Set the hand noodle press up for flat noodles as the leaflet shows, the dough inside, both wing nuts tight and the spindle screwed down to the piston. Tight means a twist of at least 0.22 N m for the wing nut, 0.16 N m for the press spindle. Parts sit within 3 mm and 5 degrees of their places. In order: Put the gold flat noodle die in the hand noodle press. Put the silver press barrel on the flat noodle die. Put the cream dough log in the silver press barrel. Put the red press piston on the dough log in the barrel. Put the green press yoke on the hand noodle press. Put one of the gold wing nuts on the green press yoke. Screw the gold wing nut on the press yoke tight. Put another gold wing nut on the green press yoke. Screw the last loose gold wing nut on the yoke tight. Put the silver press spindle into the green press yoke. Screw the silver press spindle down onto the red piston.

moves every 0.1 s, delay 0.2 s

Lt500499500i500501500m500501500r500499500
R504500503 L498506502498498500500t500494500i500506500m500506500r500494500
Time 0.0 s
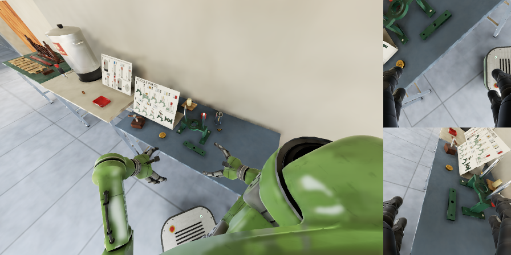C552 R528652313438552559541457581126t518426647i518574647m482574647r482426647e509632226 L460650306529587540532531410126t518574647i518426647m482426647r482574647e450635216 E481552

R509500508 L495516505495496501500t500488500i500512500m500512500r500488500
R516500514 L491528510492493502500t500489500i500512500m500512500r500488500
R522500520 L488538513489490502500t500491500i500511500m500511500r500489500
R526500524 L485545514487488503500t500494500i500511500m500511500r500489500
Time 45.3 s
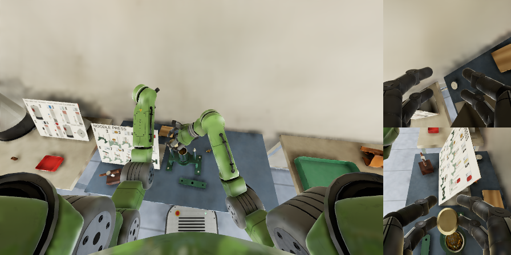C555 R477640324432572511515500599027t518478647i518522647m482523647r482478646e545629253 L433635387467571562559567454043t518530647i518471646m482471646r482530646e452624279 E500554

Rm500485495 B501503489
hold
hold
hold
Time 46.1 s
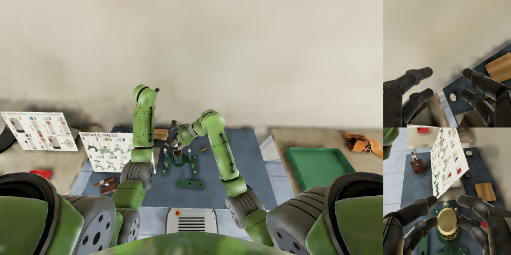C555 R477640324431572511515500599027t518478647i518522647m482523647r482478646e544629253 L433635387467571562559567454043t518530647i518471646m482471646r482530646e452624279 E500554

R505523499
R505525500500502500500
R505524499
R505520499
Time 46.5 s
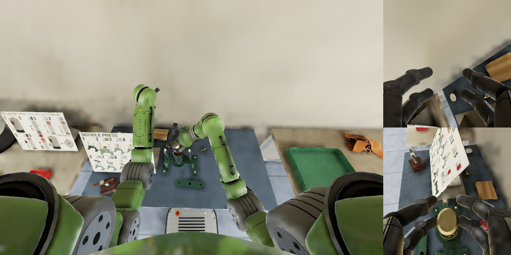C555 R478645324432572511516500599027t518478647i518522647m482523647r482478646e545631251 L433635387467571562559567454043t518530647i518471646m482471646r482530646e452624279 E500554

R503511499r500512496
R501504499500501500500
R500500499
Rr500513496
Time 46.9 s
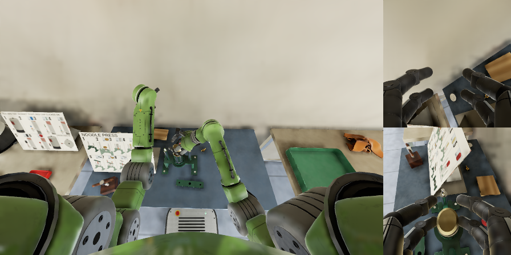C555 R479654324432572512517501598027t518478647i518522647m482522647r482478646e546633248 L433635387467571562559567454043t518530647i518471646m482471646r482530646e452624279 E500554

hold
hold
R501502499
R501505499501500500500
R501509499
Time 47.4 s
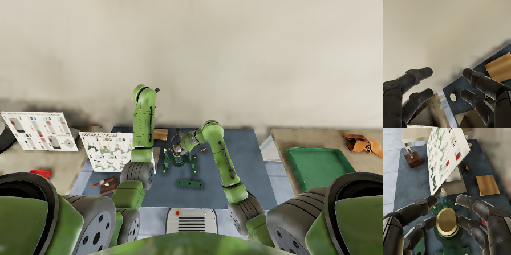C555 R479654325432572512518501598027t518478647i518522647m482522647r482477647e547633248 L433635387467571562559567454043t518530647i518471646m482471646r482530646e452624279 E500554

R501511499
R501514499r500514496
R501517499
R500517499
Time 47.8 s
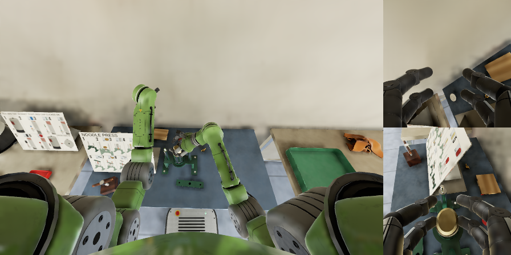C555 R479658325432572513518500598027t518478647i518522647m482522647r482477647e547634247 L433635387467571562559567454043t518530647i518471646m482471646r482530646e452624279 E500554

R500516499
R500513499
R501510499
R501505499
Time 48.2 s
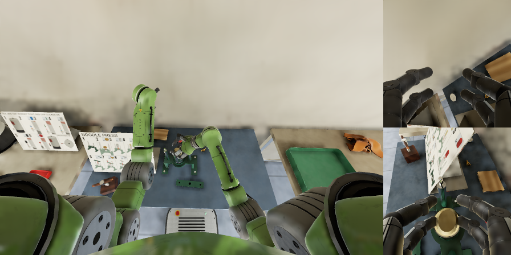C555 R479665325432572513518500598027t518478647i518522647m482522647r482477647e547636246 L433635387467571562559567454043t518530647i518471646m482471646r482530646e452624279 E500554

hold
hold
hold
Rr500515496
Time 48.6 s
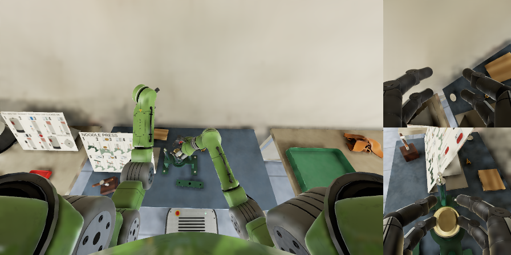C555 R480667325432572513518500598027t518478647i518522647m482522647r482477647e548637245 L433635387467571562559567454043t518530647i518471646m482471646r482530646e452624279 E500554

Rm500485495
R500500499
Rm500485494r500515495
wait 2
Rm500486495
R500500498499500500500
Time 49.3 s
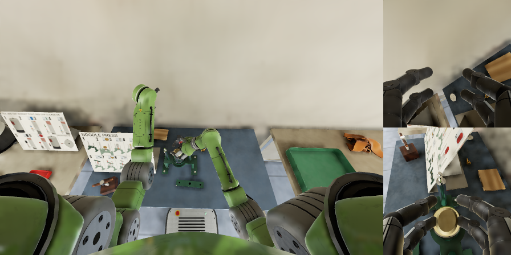C555 R479668325432572513518500598027t518478647i518522647m482522646r482477647e548637245 L433635387467571562559567454043t518530647i518471646m482471646r482530646e452624279 E500554

hold
Rt500497500i500503500m500489496r500513495
Rt500492500i500508500m500494497r500507496
Rm500496497r500506496
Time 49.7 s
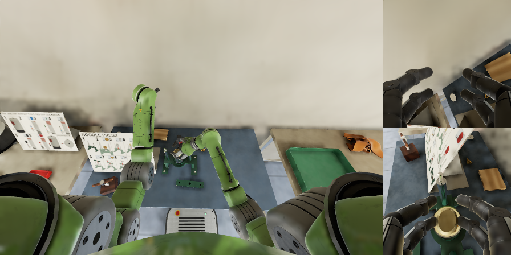C555 R479668325432572512518501598028t518478647i518522647m482522646r482478647e547637245 L433635387467571562559567454043t518530647i518471646m482471646r482530646e452624279 E500554

Rm500497497r500504497
Rm500498498r500503498
Rm500499499r500502499
Rm500499500r500502500
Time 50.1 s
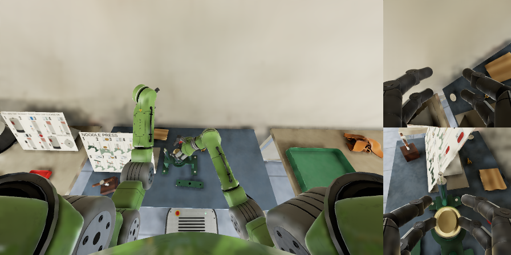C555 R479668324432572512518501598043t518471647i518529647m482523645r482477645e548637245 L433635387467571562559567454043t518530647i518471646m482471646r482530646e452624279 E500554

Rm500501501r500501500
Rm500502501r500500501
Rm500502501r500499500
Rm500503501r500499501
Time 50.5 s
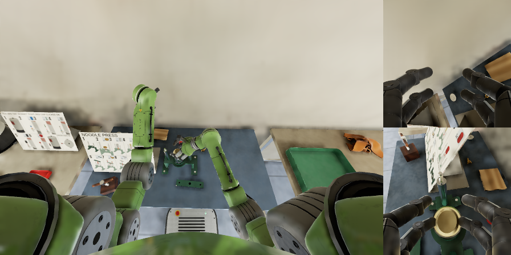C555 R479668324432572512518501598043t518470647i518530647m482524645r482475645e547637245 L433635387467571562559567454043t518530647i518471646m482471646r482530646e452624279 E500554

Rt500498500i500502500m500506502r500496501
Rt500496500i500504500m500510502r500492501
Rt500496500m500511502r500490501
R500500499m500507501r500490501
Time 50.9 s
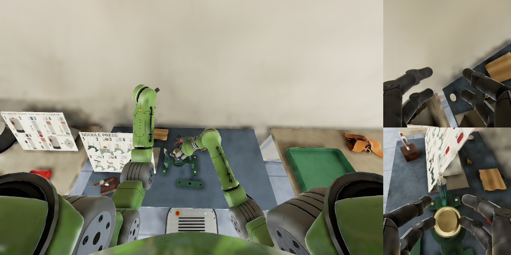C555 R479668325432572512518501598045t518469647i518530647m482527646r482474646e547637245 L433635387467571562559567454043t518530647i518471646m482471646r482530646e452624279 E500554

Rm500502500r500496501
Rm500499499
Rr500501500
hold
hold
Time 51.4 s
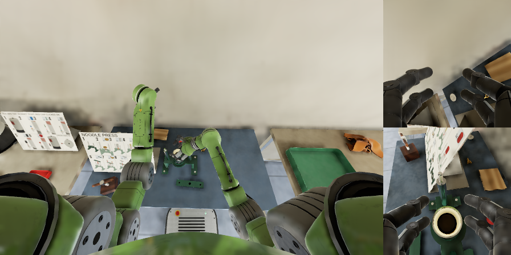C555 R479668324432572512518501598051t518466647i518533647m482534647r482465647e547637245 L433635387467571562559567454043t518530647i518471646m482471646r482530646e452624279 E500554

R500492499 L507508496497501499500
R501484500 L514517494494502499500
R503476503501501499500 L523528491490503498500
R507475508501503498500 L528534489488504497500
R513478519503506496500 L531539487486505496500
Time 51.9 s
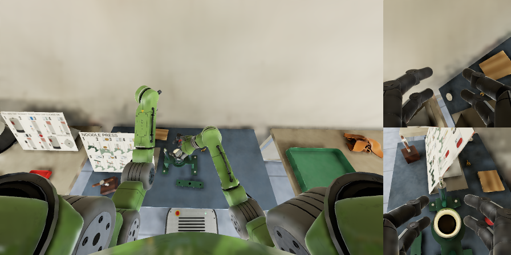C555 R480664325432572512518501598051t518466647i518533647m482534646r482465647e547636246 L437640386468575558558564450043t518530647i518471646m482471646r482530646e453624279 E500554

R519485530504508495500t500502500i500498500m500498500r500503500 L532541487485505495500
R525493537505511494500t500504499i500495499m500495499r500505499 L533542487485506495500
R529498539506513492500t500502500i500498500m500498500r500502500 L533542487485506495500
R533507533507514492500t500503499i500496499m500496499r500504499 L533541487486506495500
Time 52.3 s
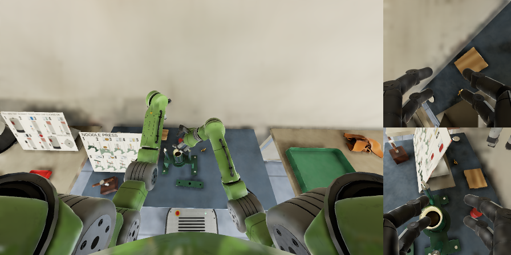C555 R486656335437575521527495596050t518467647i518533647m482533646r482466647e546633250 L450657381476587544557549434043t518530647i518471646m482471646r482530646e455625279 E500554

R536514525508515492500t500499500i500501500m500501501r500499500 L532540487486506495500
R539523515508516492500r500499500 L532541487486506494500
R541529508509517492500 L532541487487506494500
R542533505509517492500 L532541487487506493500
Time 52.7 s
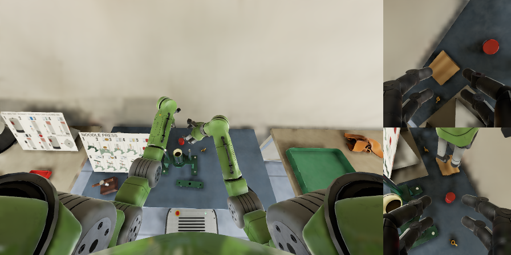C555 R500660348452579539544483588044t518469646i518530646m482531646r482469646e547634252 L463675375485595527554531421043t518530647i518471646m482471646r482530646e458624282 E500554

R542534505509516491500 L531541487487506493500
R541534507509515492500 L529539489488506493500
R540536508509515493500 L525537490490505494500
R537537511509514494500r500501500 L517530493494504496500
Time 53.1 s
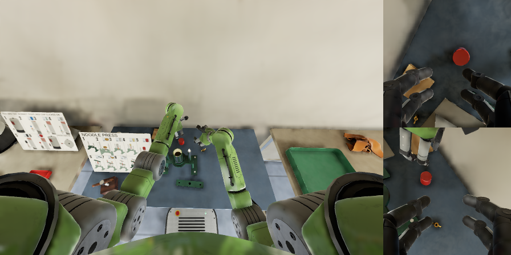C555 R518673351472578556560468574047t518468646i518531646m482532647r482468646e549638242 L476692369494599509549510413043t518530647i518471646m482471646r482530646e462623288 E500554

R532536511508511495500 L509521495497502497500
R526531510506508496500 L504510497499501498500
R518524508504506497500 L501503498
R510513504503504498500
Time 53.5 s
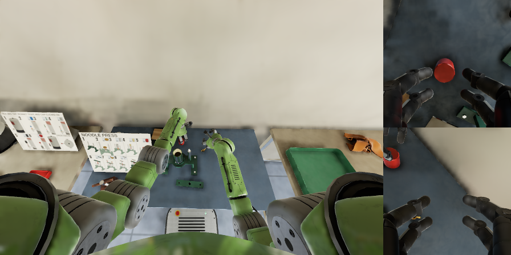C555 R533688356488572568568457559047t518468646i518531646m482532647r482469646e550642237 L483704366500600500545500411043t518530647i518471646m482471646r482530646e464622293 E500554

hold
hold
hold
hold
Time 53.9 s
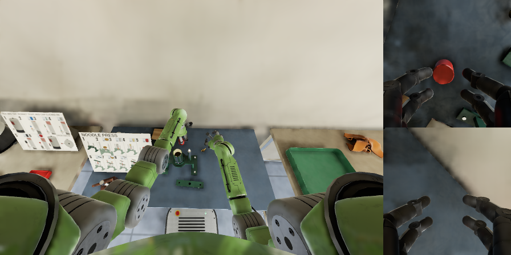C555 R537692358492571570570453554047t518468646i518531646m482532647r482469646e550643237 L483704366500600500544500410043t518530647i518471646m482471646r482530646e464622293 E500554

hold
R499500500
hold
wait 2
L498505501
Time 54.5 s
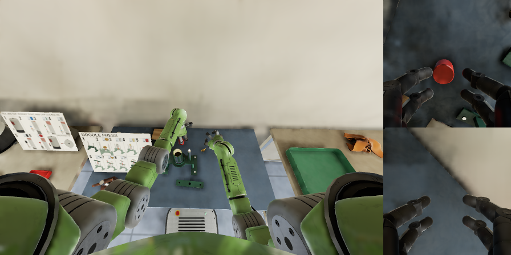C555 R536693358493571570570453554047t518468646i518531646m482532647r482469646e550643237 L483704366500600500544500410043t518530647i518471646m482471646r482530646e464622293 E500554

L497512502
L496519503
L497521502500501501500t500497500i500503500m500502500r500498500
L498518500t500495500i500505500m500505500r500495500
L499512499501500500500
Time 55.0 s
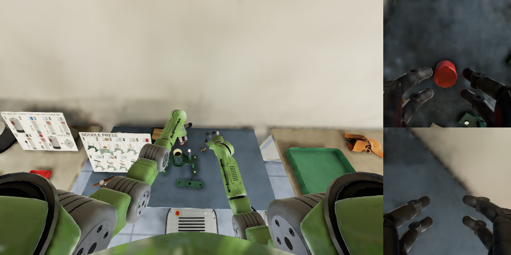C555 R536693358493571570570453554047t518468646i518531646m482532647r482469646e550643237 L482709368500600500545500410043t518530647i518471646m482471646r482530646e465622296 E500554

Lt500495500i500505500m500505500r500496500
Lt500495500i500505500m500505500r500496500
L500499499t500495500i500505500m500505500r500496500
Lt500495500i500505500m500505500r500496500
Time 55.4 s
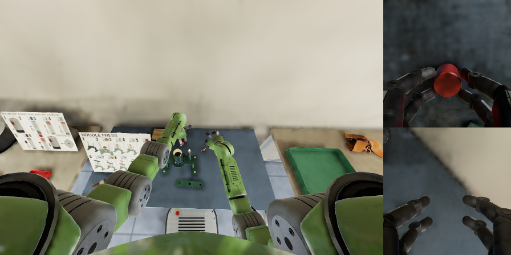C555 R536693358493571570570453554047t518468646i518531646m482532647r482469646e550643237 L482715368500600500544500410033t518524646i518475646m482475646r482525646e465622298 E500554

Lt500501500i500499500m500505500r500496500
Lt500501500i500499500m500499500r500499500
Lt500493497i500510497m500509497r500492497
Lt500486495i500518494m500516494r500484494
L500498499t500486495i500519493m500518493r500483493
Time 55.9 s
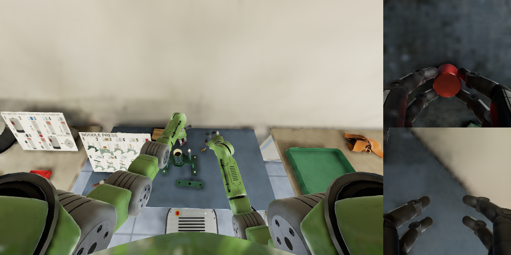C555 R536693358493571570570453554047t518468646i518531646m482532647r482469646e550643237 L482715368500600500544500410028t518522647i518478647m482479647r482522647e465622298 E500554

L500492499t500488496i500517494r500484495
L500484498
L499473494500503500500m500516494
L499463489499507500500t500488496i500518493m500517494r500484494e496506482
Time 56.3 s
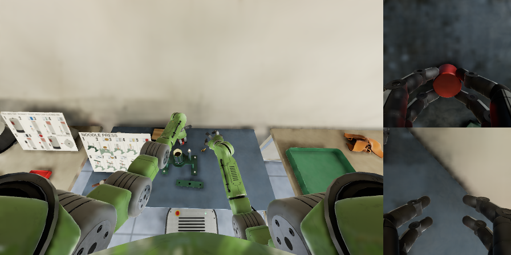C555 R536693358493571570570453554047t518468646i518531646m482532647r482469646e550643237 L482714368500600500544500410022t519519646i518481646m482482646r482519645e465622298 E500554

Re500501501 L498456484499511500500t499486495i500520492m500519492r500482493e495505478
L498452480499514500500t499484494i500523491m500522491r500479492
L498451477499515500500i500524490r500478491
L498451476499515500500
